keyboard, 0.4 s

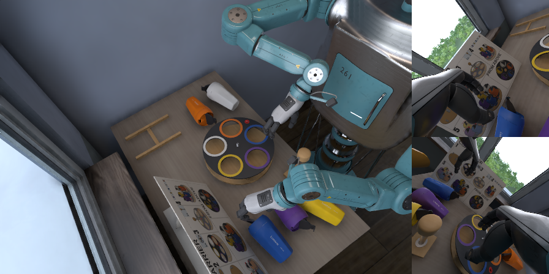R 161 803 533, 0 100 -1, -90 0 -45, 62, tips 15 9 124, 21 85 125, 5 85 125. L 55 812 262, 0 100 0, 99 0 14, 51, tips 15 -14 124, 21 -80 125, 4 -80 125. Base. Camera 1015, -10 83 54, 99 12 0

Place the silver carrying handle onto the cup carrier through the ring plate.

R> d41 r6 s46 i1 q15 L> x13 thumb 0 -5 0 index 0 6 0 middle 0 6 0
